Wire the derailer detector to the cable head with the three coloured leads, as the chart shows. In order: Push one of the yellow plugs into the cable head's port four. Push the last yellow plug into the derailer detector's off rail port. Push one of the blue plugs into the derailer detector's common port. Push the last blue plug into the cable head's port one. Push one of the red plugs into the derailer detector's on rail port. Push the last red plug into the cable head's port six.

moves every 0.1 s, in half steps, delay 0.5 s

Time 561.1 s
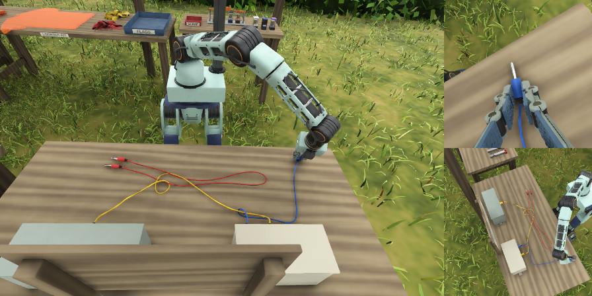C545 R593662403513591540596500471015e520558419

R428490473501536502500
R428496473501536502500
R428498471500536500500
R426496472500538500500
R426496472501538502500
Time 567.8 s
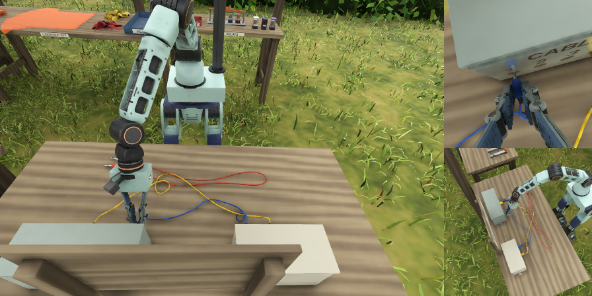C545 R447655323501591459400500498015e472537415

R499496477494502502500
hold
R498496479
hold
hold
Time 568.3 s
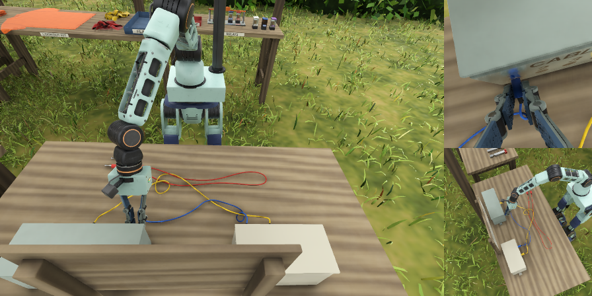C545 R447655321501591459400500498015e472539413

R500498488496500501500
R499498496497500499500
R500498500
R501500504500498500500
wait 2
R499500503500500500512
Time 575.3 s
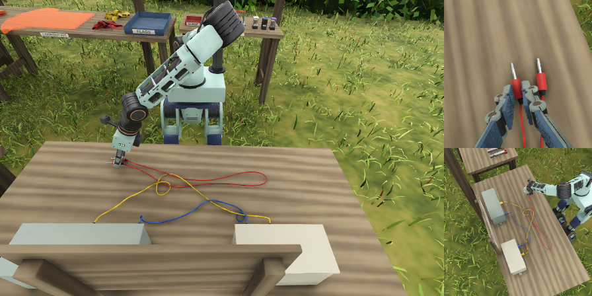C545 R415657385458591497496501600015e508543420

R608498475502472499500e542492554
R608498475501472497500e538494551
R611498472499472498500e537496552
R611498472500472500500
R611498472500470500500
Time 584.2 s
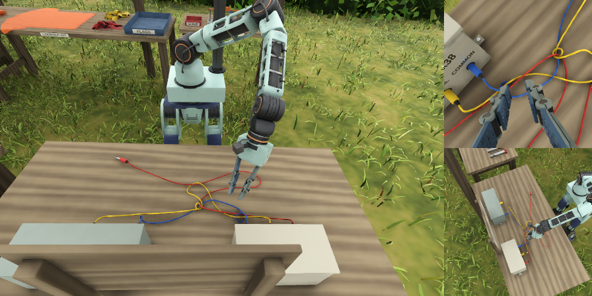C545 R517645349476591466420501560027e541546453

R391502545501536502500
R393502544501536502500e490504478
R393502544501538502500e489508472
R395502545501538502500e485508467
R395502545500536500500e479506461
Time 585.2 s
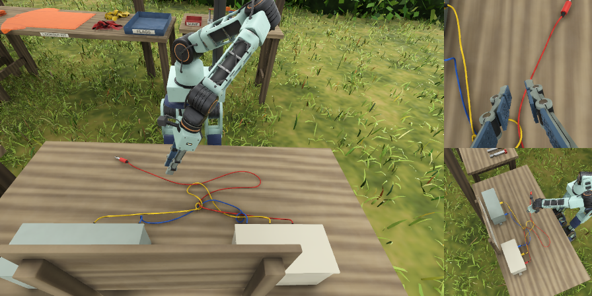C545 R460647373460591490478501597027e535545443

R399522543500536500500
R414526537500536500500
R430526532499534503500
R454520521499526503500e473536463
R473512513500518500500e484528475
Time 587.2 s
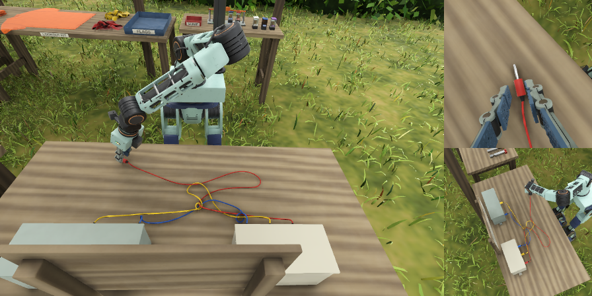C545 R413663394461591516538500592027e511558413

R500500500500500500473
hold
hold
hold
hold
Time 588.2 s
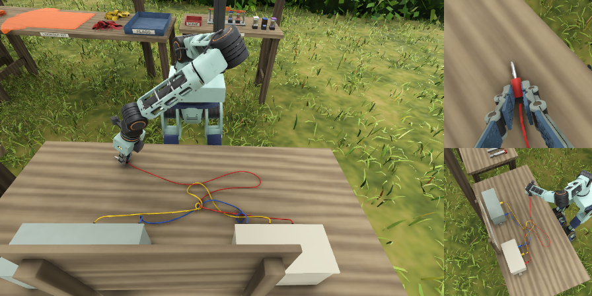C545 R413667394461591516539500592015e510560412

R496472491500484500500
R495462484500472500500
R493460478500466500500e496454519
R490462473500462500500e489454519
R487468466500462500500
R486474464500462500500
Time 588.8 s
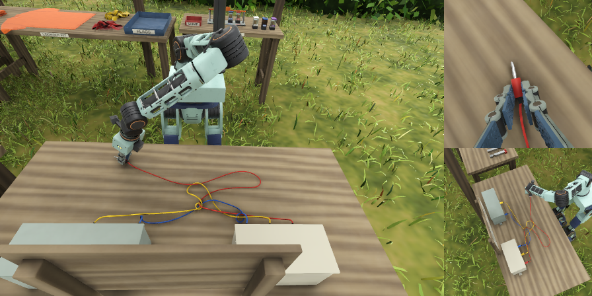C545 R413665393461591515536500593015e510557413

R483478459500462500500
R483482459500462500500
R481486457500462500500
R483488456500462500500
R482492454500462500500
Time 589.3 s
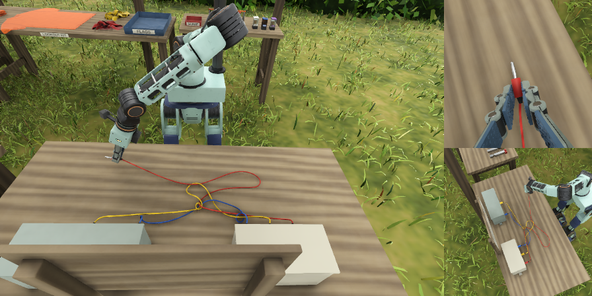C545 R410655386458591501504500600015e506544418

R482494454499460498500
R482494454499462498500
R483496456499462498500
R482498454499462498500
R483498456499462498500
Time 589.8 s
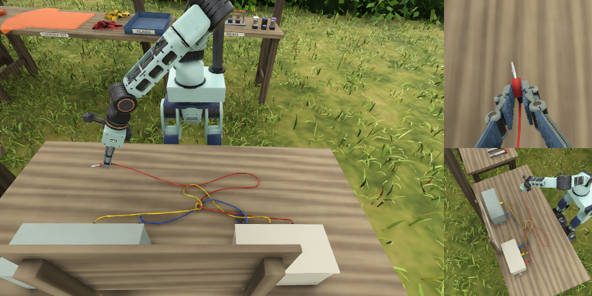C545 R406651375460591487468500595015e492535420

R483496456499462498500
R485498455498462501500
R484500453498460501500e439504502
R485502452499460498500e440508499
R488504453499462498500e438514500
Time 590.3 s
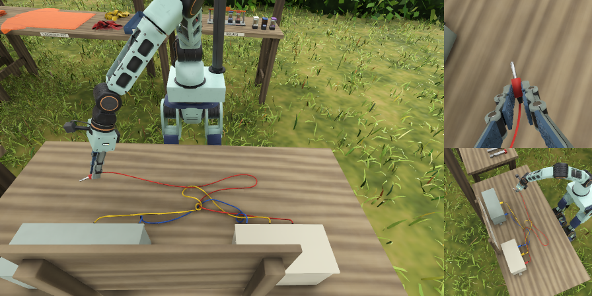C545 R401650362468591474437500577015e473529422

R489506454499462498500e441518498
R490508456499462498500
R491510453500460500500
R495516456498462501500
R498518456497462499500
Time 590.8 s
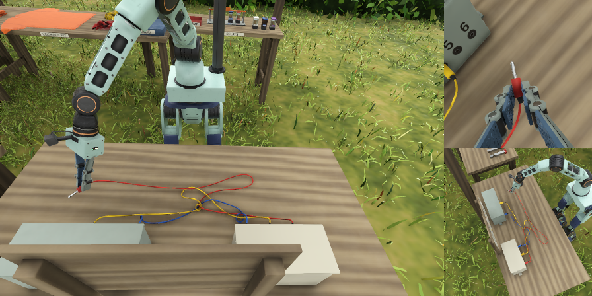C545 R397650350479591464413500549015e457530422

R501516461497466499500
R502514470499470498500
R504512481500480500500
R501508487500490500500
hold
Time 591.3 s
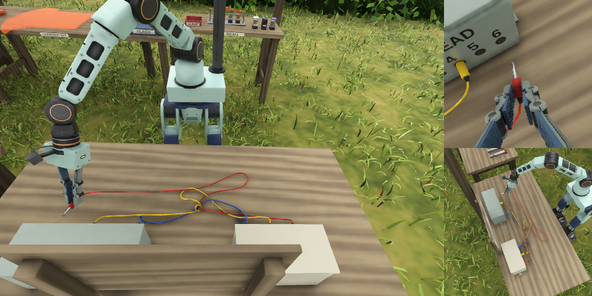C545 R395653337494591459401500515015e443539419

hold
hold
hold
hold
R489500495
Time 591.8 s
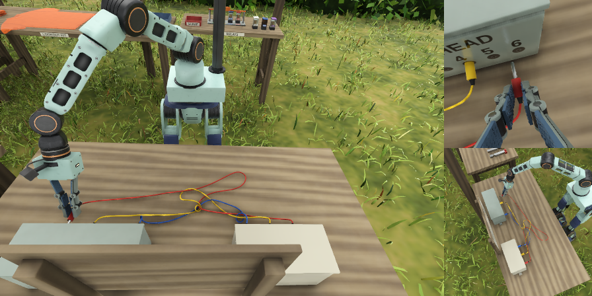C545 R395655331502591458400500495015e438544417

R481500489500498500500
R480500487
R486498485
R495498484
R497500485
R500502488
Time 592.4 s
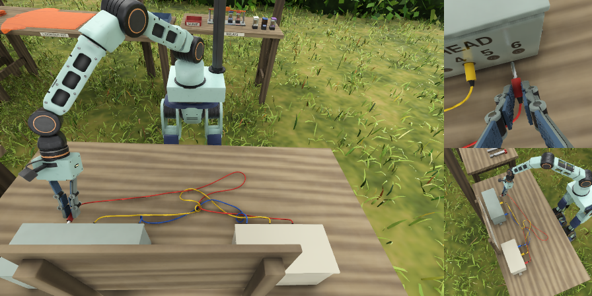C545 R393656330502591458400500495015e437546417

R502500492
R501498490
R502500492
hold
hold
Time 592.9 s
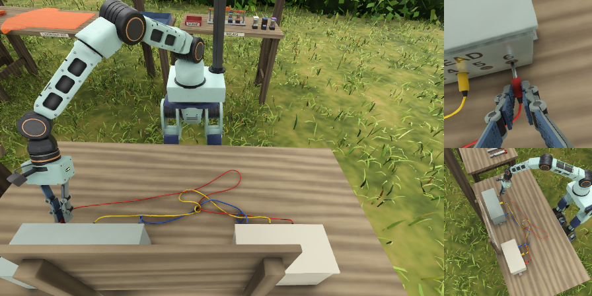C545 R391655327502591458400500495015e436549415

hold
hold
hold
hold
R501500502
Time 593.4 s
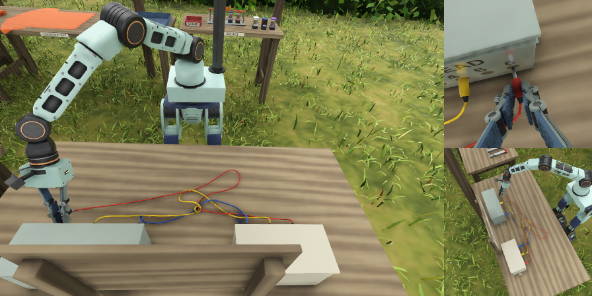C545 R391655325502591458400500495015e437550414

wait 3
R499498496
R500498488
R501498483
R501498480
R503498479
R503496479
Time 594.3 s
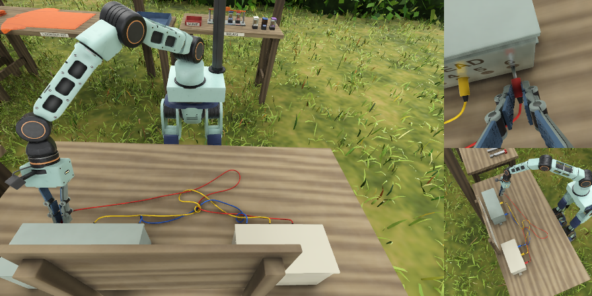C545 R391655325502591458400500495015e436550414

R502496474
R503498472
R503496472
R503496476
R505496478494500499500
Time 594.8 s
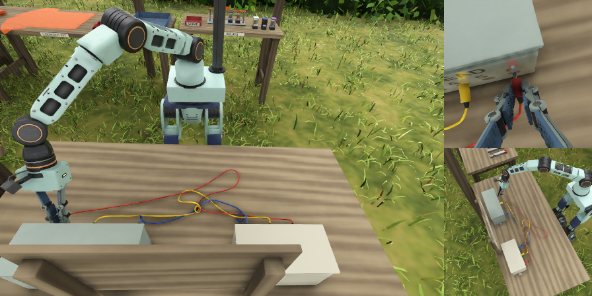C545 R391655322502591460400500495015e437554413

R505494475493500500500
hold
hold
R502496484496500501500
R501498494
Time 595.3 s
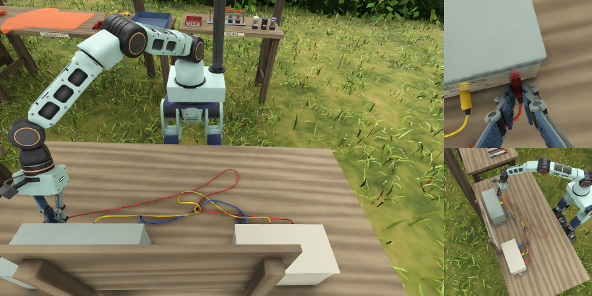C545 R391655320503592460400501495015e437556411

R500498500498498501500
R499498503
R501498504
hold
hold
R499498503500500500512
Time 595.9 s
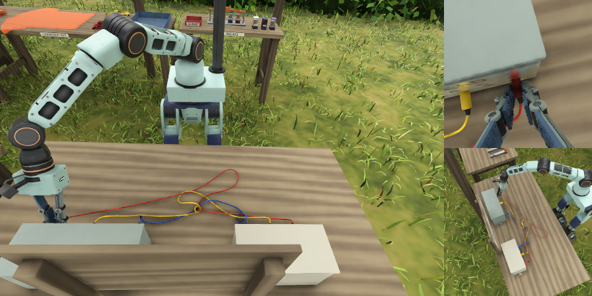C545 R391655320502591459400500495015e437555412

R498500501
hold
hold
hold
hold
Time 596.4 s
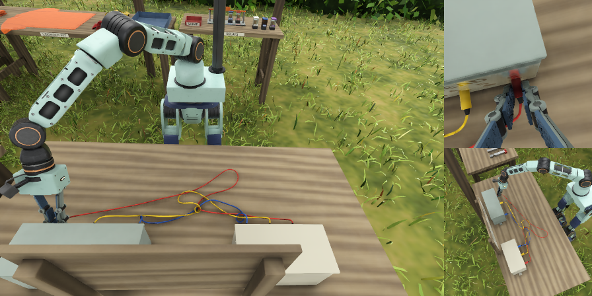C545 R391655320502591459400500495016e437555412

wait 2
R499488506
R499472513500500500540
R499448527500500500540
R499434542500500500540
R497426554500500500540
R497428562502500499540e517432541
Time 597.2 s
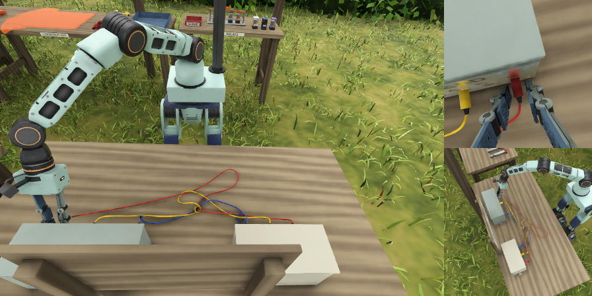C545 R391655320502591459400500495027e437554412

R497430564502500499540e520434545
R498430566502498499540e517438548
R497434569502498499540
R498436566502500499535
R498444559
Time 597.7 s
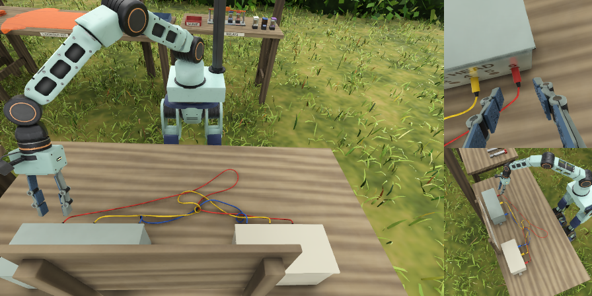C545 R390640330502591458400500495068e440538421

R499452549
R498468533
R499480520
R501492509
hold
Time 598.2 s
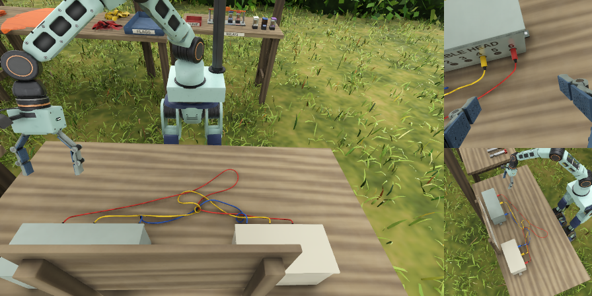C545 R390622348502591458400500495138e444522435

R500502500
hold
hold
hold
hold
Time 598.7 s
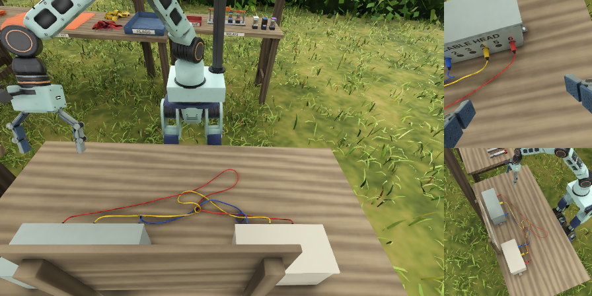C545 R389615355503591459400500495138e446519440

hold
hold
hold
hold
hold
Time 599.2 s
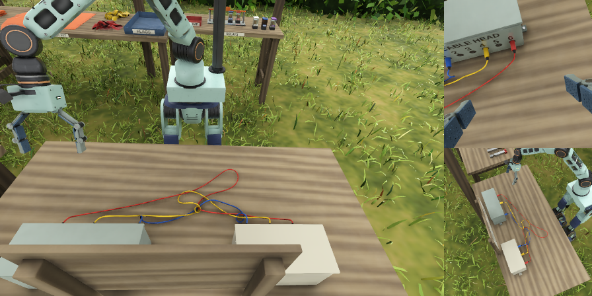C545 R389615355503591459400501495138e446519439

hold
hold
hold
hold
hold
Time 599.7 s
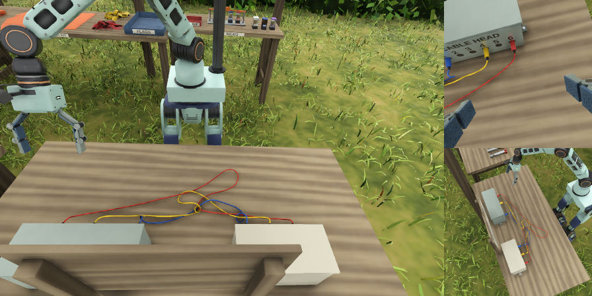C545 R389615355503591459400501495138e446519439

done
